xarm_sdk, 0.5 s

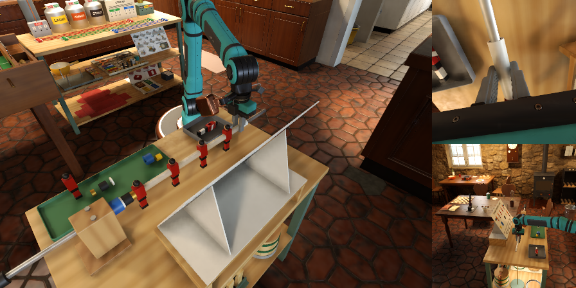R 684 243 128, 0 0 -100, 70 71 0, 19. Base. Camera 1394 176 672, -75 -2 -66, -2 100 0
arm.set_servo_cartesian([683.9, 243.5, 128.0, -179.9, -0.1, 135.5])
arm.set_gripper_position(149)
base.move(0.0, 0.0, 0.0)

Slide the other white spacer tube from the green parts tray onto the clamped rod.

arm.set_servo_cartesian([685.2, 242.5, 127.5, -179.8, -0.1, 135.5])
arm.set_gripper_position(342)
base.move(0.0, -0.1, 0.0)
